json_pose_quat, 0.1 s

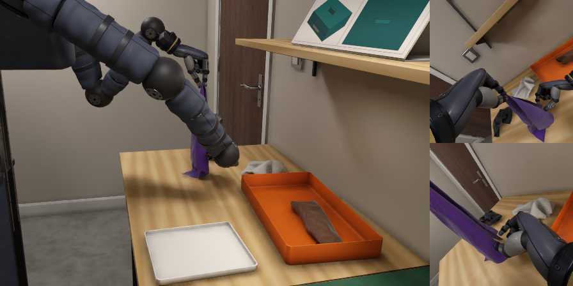R 531 89 102, -42 81 -40, 89 46 0, 8, tips 15 31 124, 15 63 125, 6 44 74, -10 40 66, -22 39 59. L 502 141 323, 25 0 -97, -97 0 -25, 0, tips 16 -39 125, 17 -53 126, 6 -45 63, -10 -43 56, -22 -42 51. Base. Camera 265 -1173 520, 20 94 -28, 98 -20 2
{"right": {"position": [0.531, 0.089, 0.102], "rotation": [0.466, -0.437, -0.715, -0.284], "gripper": 0.008, "thumb": [0.015, 0.031, 0.124], "index": [0.015, 0.063, 0.125], "middle": [0.006, 0.044, 0.074], "ring": [-0.010, 0.040, 0.066], "little": [-0.022, 0.039, 0.059]}, "left": {"position": [0.502, 0.141, 0.323], "rotation": [0.093, -0.701, 0.702, -0.089], "gripper": 0.000, "thumb": [0.016, -0.039, 0.125], "index": [0.017, -0.053, 0.126], "middle": [0.006, -0.045, 0.063], "ring": [-0.010, -0.043, 0.056], "little": [-0.022, -0.042, 0.051]}, "base": [0.000, 0.000, 0.000]}

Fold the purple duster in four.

{"right": {"position": [0.531, 0.090, 0.102], "gripper": 0.002, "thumb": [0.015, 0.036, 0.124], "index": [0.016, 0.059, 0.125], "little": [-0.021, 0.039, 0.059]}, "left": {"gripper": 0.001, "thumb": [0.018, -0.064, 0.116], "index": [0.020, -0.030, 0.116], "middle": [0.006, -0.044, 0.063], "ring": [-0.010, -0.044, 0.056], "little": [-0.021, -0.041, 0.052]}}
